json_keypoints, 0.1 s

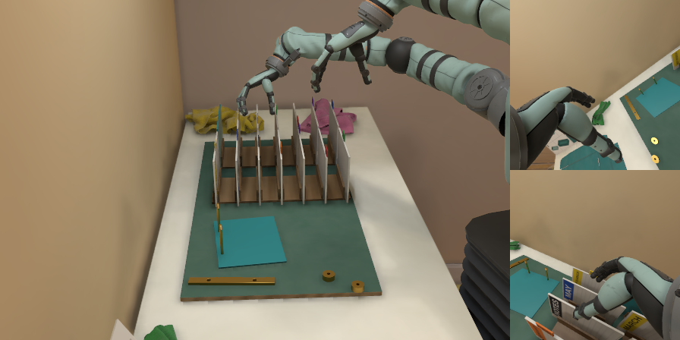R 544 -534 240, 12 52 -85, 98 -22 0, 57, tips 13 3 106, 20 71 106, 5 75 105. L 484 -98 444, 0 0 -100, -100 0 0, 81, tips 13 10 103, 18 -89 104, 3 -90 105. Base. Camera 875 928 800, -19 -88 -44, -97 23 -3
{"right": {"points": [530.1, -596.8, 341.7, 506.5, -525.9, 240.3, 581.7, -542.6, 240.3], "thumb": [12.8, 3.3, 106.2], "index": [19.8, 71.3, 105.6], "middle": [5.2, 74.7, 105.3]}, "left": {"points": [484.6, -98.4, 564.2, 434.0, -98.2, 444.3, 534.6, -98.2, 444.1], "thumb": [12.7, 10.3, 103.3], "index": [17.8, -89.0, 104.3], "middle": [3.4, -89.5, 105.3]}, "base": [0.0, 0.0, 0.000]}

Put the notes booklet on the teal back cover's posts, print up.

{"right": {"points": [531.2, -591.2, 334.3, 512.5, -526.2, 230.0, 575.3, -540.2, 229.9], "thumb": [12.8, 6.3, 104.2], "index": [19.8, 60.3, 105.5], "middle": [5.2, 62.7, 105.3]}, "left": {"points": [484.4, -98.4, 564.3, 433.9, -98.1, 444.4, 534.5, -98.2, 444.2]}}
